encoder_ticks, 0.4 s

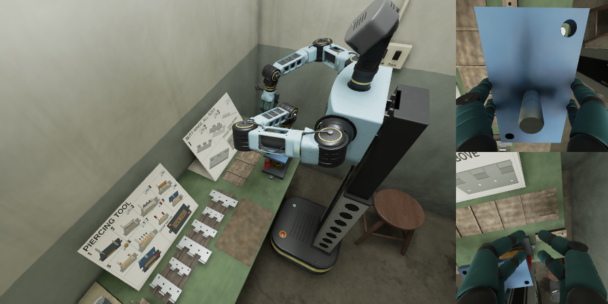R joints 80 53 -89 116 -99 86 -16, 421 -184 221, 0 0 -100, -19 -98 0, 18, tips 18 -17 131, 19 17 131, -19 17 131, -19 -16 131. L joints 80 8 -108 112 -107 77 -73, 280 -42 142, 0 0 -100, -100 0 0, 112, tips 19 63 131, 19 -65 130, -19 -65 130, -19 63 131. Torso joints 792. Base. Camera 84 742 1002, 37 -54 -75, -87 -49 -8
2958,2655,1033,3365,926,3028,1863,18,18,-17,131,19,17,131,-19,17,131,-19,-16,131,2956,2135,821,3318,831,2919,1223,112,19,63,131,19,-65,130,-19,-65,130,-19,63,131,792,0,0,2048

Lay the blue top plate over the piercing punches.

2957,2655,1033,3366,925,3028,1864,18,18,-17,131,19,16,131,-19,17,131,-19,-17,131,2943,2130,805,3304,816,2907,1221,97,19,28,135,19,-7,130,-19,-8,130,-19,10,131,792,0,0,2048
